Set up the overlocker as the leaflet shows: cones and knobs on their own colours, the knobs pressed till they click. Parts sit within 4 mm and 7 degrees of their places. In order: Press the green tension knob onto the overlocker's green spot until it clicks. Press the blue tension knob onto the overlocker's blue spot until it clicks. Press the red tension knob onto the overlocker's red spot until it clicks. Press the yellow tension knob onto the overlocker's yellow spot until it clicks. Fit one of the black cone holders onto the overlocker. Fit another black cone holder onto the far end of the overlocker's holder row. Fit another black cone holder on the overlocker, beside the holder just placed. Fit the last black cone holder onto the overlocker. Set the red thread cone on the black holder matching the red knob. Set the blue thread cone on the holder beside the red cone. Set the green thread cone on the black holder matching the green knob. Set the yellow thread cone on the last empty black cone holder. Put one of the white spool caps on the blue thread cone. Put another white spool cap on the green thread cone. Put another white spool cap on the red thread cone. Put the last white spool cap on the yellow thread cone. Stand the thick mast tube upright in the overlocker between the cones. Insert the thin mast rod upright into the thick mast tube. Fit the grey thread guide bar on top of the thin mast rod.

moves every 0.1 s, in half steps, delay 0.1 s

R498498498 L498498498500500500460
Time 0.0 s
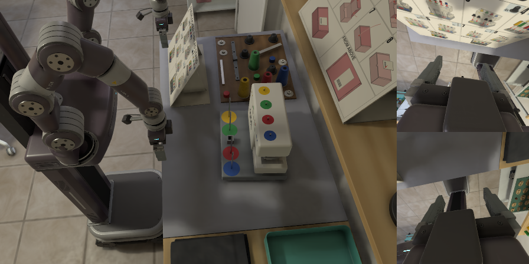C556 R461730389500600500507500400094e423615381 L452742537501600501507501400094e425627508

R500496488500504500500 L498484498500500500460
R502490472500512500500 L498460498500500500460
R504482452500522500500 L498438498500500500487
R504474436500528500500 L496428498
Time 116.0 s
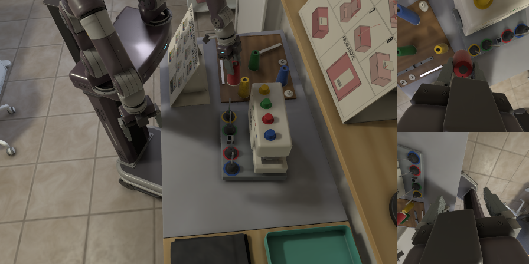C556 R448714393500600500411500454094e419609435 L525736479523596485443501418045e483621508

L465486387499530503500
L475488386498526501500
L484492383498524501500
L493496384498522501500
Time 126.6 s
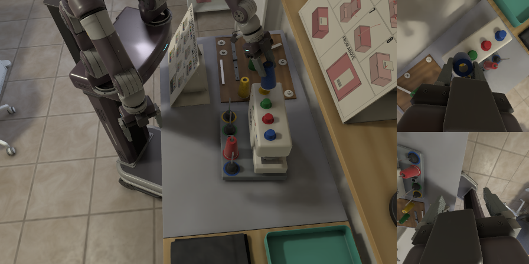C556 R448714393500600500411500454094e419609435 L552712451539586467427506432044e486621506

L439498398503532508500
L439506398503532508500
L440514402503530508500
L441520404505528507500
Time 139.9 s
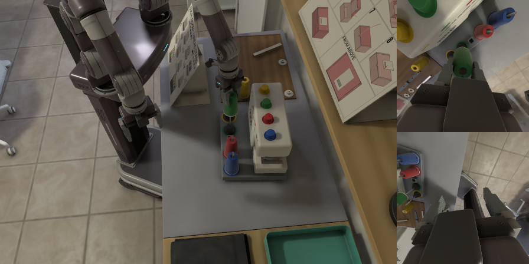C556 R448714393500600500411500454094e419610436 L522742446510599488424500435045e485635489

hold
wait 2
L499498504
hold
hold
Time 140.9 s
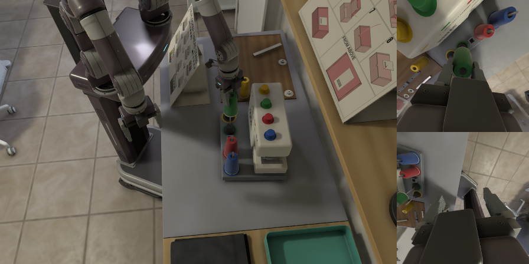C556 R448714393500600500411500454094e419610435 L522744446510599489424500435045e485635489

L501556502
L499568503
L497574503
L497574503
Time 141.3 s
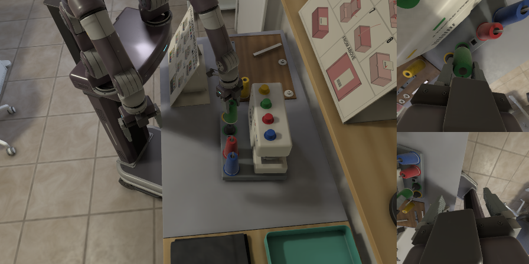C556 R448714393500600500411500454094e419610436 L522759446510599489424500435045e490646484

L498572501
L499562503
L499552503
L499536503
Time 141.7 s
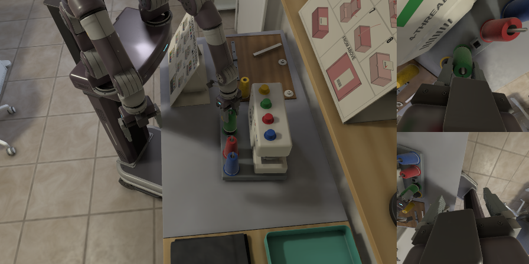C556 R448714393500600500411500454094e419610436 L522772446510599489424500435045e492655481

L499524503
L499512503
hold
hold
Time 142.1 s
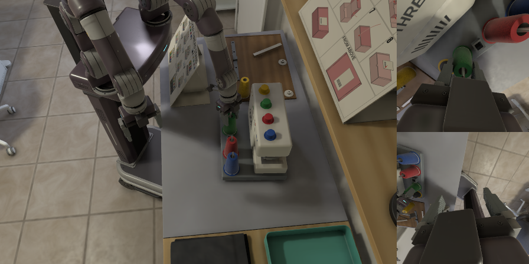C556 R448714393500600500411500454094e419610436 L522776446510599488424500435045e493660480

L499498503500500500518
hold
hold
hold
L498494501
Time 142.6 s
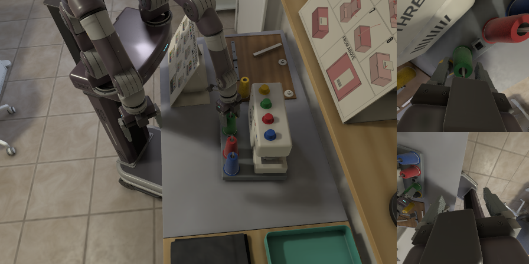C556 R448714393500600500411500454094e419610436 L522776446510599489424500435063e493660480

L498474501
L499450504
L502426512
L505412521500496500500
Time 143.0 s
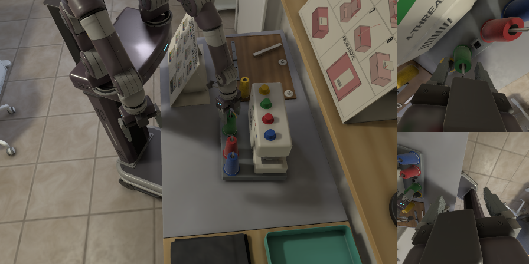C556 R448714393500600500411500454094e419610436 L522770446510599488424500435063e492655481

L515418548500488500500
L524436574500482500500
L530462593501478502500
L534484603503474501500
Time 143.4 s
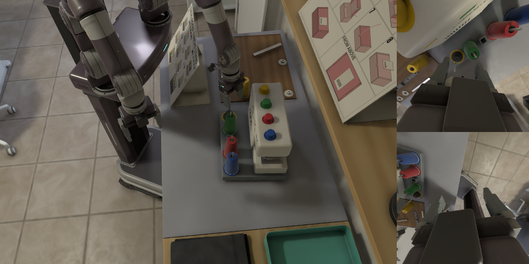C556 R448714393500600500411500454094e419610435 L527754460511599489431500427063e492640493

L533502607503472501500
L535512606502470499500
L534522605502470499500
L532530603502470499500
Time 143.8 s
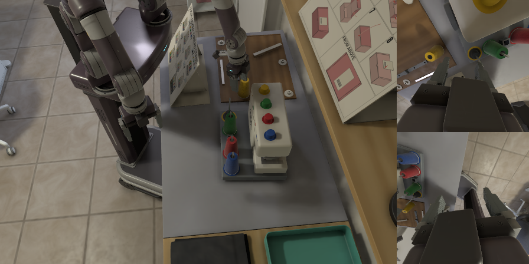C556 R448714393500600500411500454094e419610435 L533755478513599492446500416063e496638501

L530540600500470500500
L528548594500472500500
L526554580502476499500
L518558564502480499500
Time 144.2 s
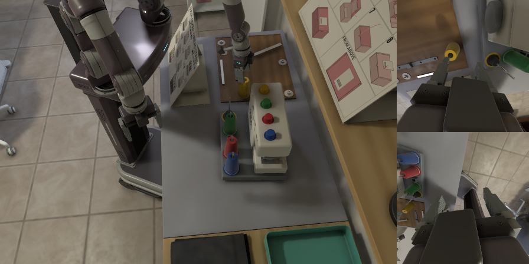C556 R448714393500600500411500454094e419610435 L540764498514599494463499407063e504643511

L509552539502488499500
L505538520
L501520508
hold
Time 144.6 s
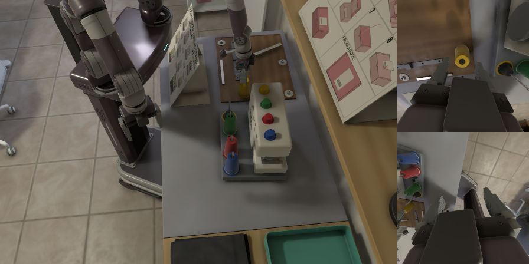C556 R448714393500600500411500454094e419610436 L542774505514599496470500405063e510651515

hold
hold
L498514501
L496530501
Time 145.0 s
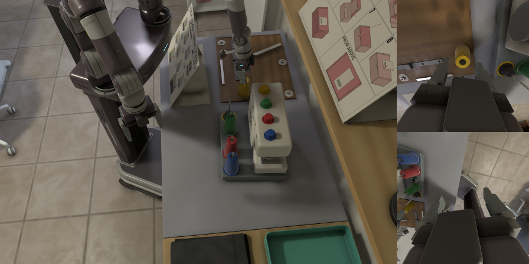C556 R448714393500600500411500454094e419610436 L542774505514599496470500405063e510652515

L496540501500498500500
L498540501
L498536501
L496530501
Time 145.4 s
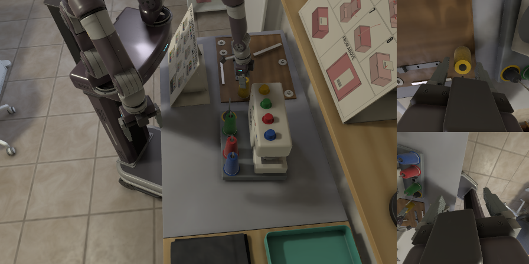C556 R448714393500600500411500454094e419610436 L542783505514599496471500404063e512659514

L498518501
hold
hold
hold
hold
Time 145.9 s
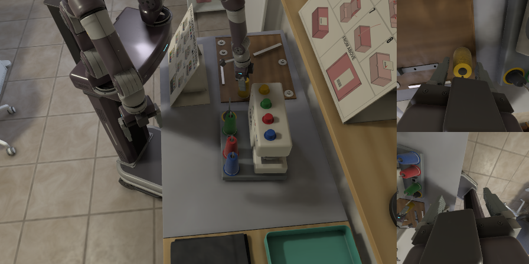C556 R448714393500600500411500454094e419610436 L542786505514599496471500404063e513663513

L498498501500500500478
hold
hold
hold
L498494501
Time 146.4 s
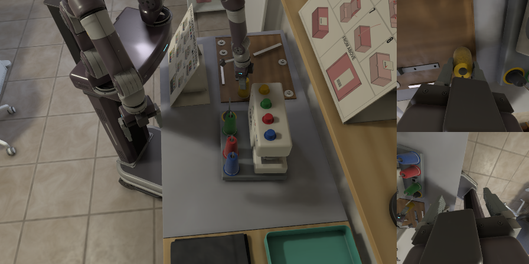C556 R448714393500600500411500454094e419610436 L542786505514599496471500404045e513663513

L498474501500500500495
L497448499500502500500
L494420487500504500500
L486406477500508500500
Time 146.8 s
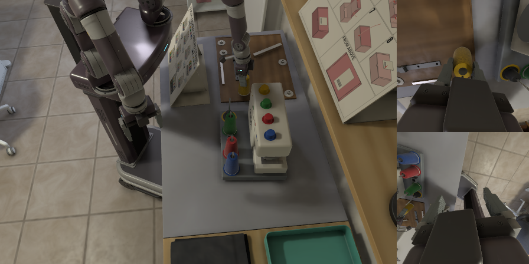C556 R448714393500600500411500454094e419610436 L542779504514599496470500405044e512658514

L481400464500512500500
L475402452498516501500
L471408442498520501500
L469412435501522502500
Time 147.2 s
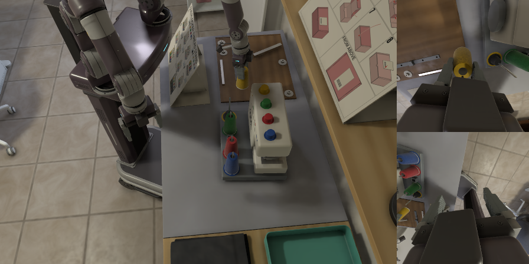C556 R448714393500600500411500454094e419610436 L538759496514599494462500408044e502642512

L465420430501524502500
L461424425500526500500
L459432419498526501500
L458442415498528501500
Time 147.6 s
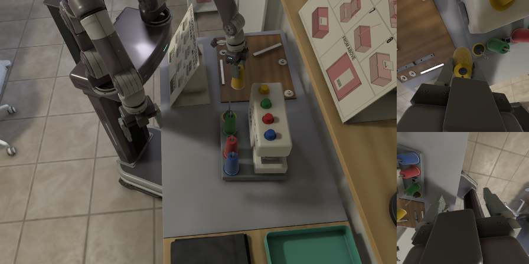C556 R448714393500600500411500454094e419610435 L529741479513599492444501417044e488628506

L459470419498526501500
L462496428499524503500
L476518455499514503500
L492528482500506500500
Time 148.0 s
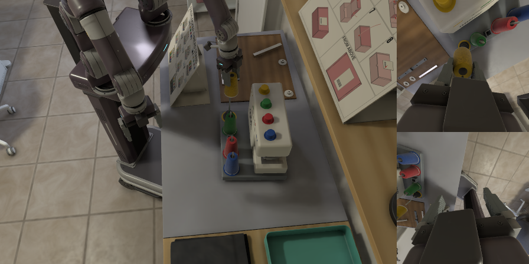C556 R448714393500600500411500454094e419610436 L522739465511599490432500427044e484628500

L497522497
hold
L499498503
hold
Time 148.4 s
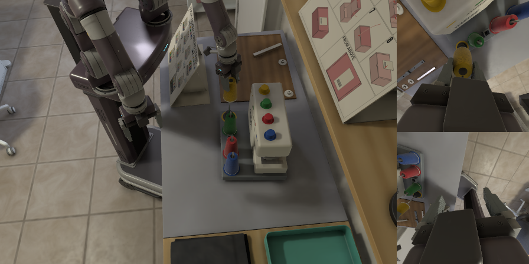C556 R448714393500600500411500454094e419610435 L522742464511599490432500427044e485630499

L499500503
L499514503
L499530503
L499546503
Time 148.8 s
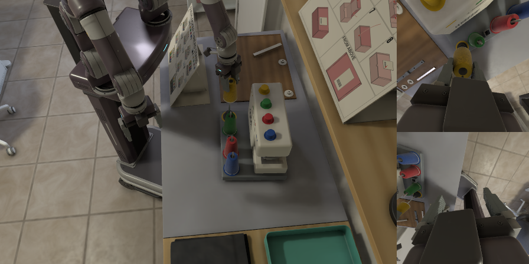C556 R448714393500600500411500454094e419610435 L522744464511599490432501427044e485630498

L499556503
L499566503
L497572503
L498574501
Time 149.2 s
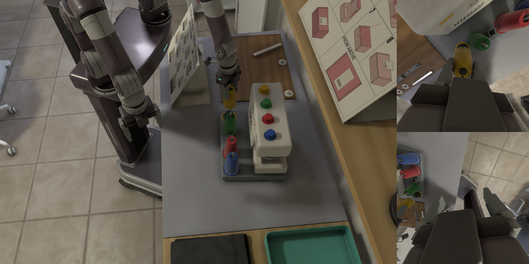C556 R448714393500600500411500454094e419610436 L522757464511599491432501427044e490638494

L498572501
L499562503
L497552503
L499536503
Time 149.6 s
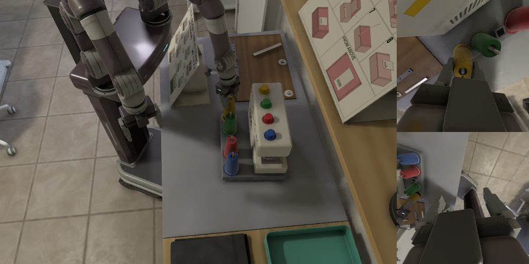C556 R448714393500600500411500454094e419610436 L522772464511599490432501427044e495650489

L498524501
L498510501
hold
L499498503
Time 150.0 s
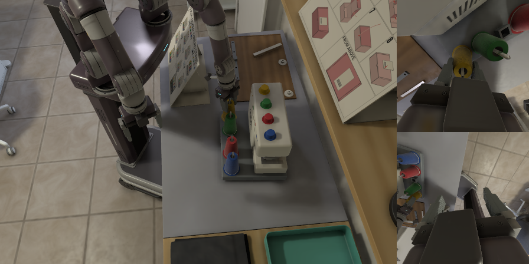C556 R448714393500600500411500454094e419610436 L522777464511599490432500427044e496655488

hold
L499500503500500500512
hold
hold
hold
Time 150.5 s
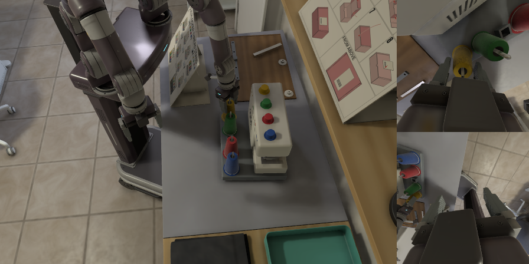C556 R448714393500600500411500454094e419610435 L522777464511599490432500427056e496655488

L499492503
L499470503
L500444506
L506420517497496499500
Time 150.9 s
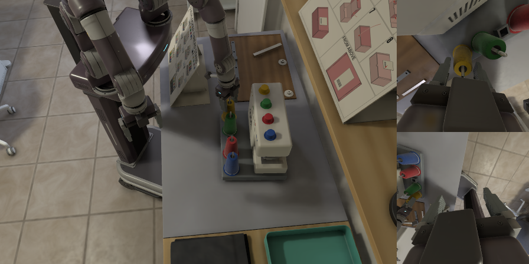C556 R448714393500600500411500454094e419610435 L522773464511599490432501427056e496653488

L516408533497490497500
L534418554496482495500
L554440570496474495500
L574472578496470495500
